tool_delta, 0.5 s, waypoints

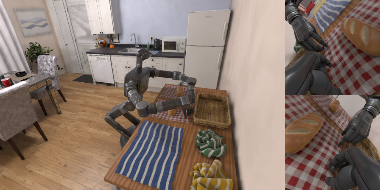R 314 784 1046, 11 99 -2, 39 -3 92, 20, tips 14 30 125, 23 65 128, 3 64 127, -13 65 124, -31 67 112. L 377 783 1196, 11 99 -7, 39 2 92, 52, tips 15 -1 126, 15 -91 126, 6 -44 74, -9 -40 66, -21 -39 60. Base. Camera 1674, -3 48 88, 100 6 0

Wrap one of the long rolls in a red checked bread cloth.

R500503501500503500547t501477499i497523498m500523499r500523498l503523497 L500507500499501500491t500496499i500503499m501500500r500500500l500500499 B500500500
